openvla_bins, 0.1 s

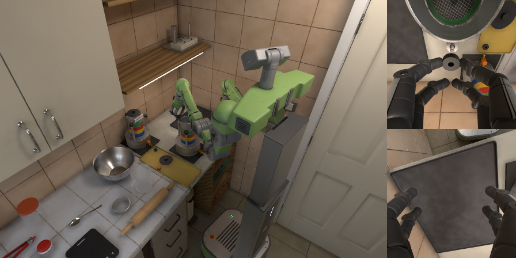R 233 -102 1751, 0 77 63, -76 42 -50, 105, tips 19 -61 146, 18 61 146, -18 61 147, -18 -61 147. L -117 -101 1618, -20 66 73, -59 51 -62, 22, tips 18 18 147, 18 -20 146, -18 -10 144, -18 8 144. Base. Camera 1221, 0 -77 -63

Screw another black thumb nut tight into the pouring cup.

128 128 128 128 128 128 214 128 128 128 128 128 128 128 128 128 128 128 128 128 131 130 128 128 128 13 128 127 128 128 129 127 128 129 128 128 127 128 128 128 128
